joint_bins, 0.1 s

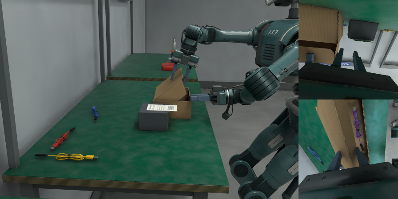R joints 91 6 -84 84 75 -93 -11, 498 41 149, 28 -2 -96, -96 3 -28, 44. L joints 71 48 -119 134 -36 -97 103, 440 173 102, 100 2 -5, -1 99 12, 30. Torso joints 312. Base. Camera 520 1418 441, 7 -96 -27, -100 -8 0

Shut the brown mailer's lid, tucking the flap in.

127 130 122 141 115 131 140 99 130 134 127 129 125 134 107 70 128 128 128 128
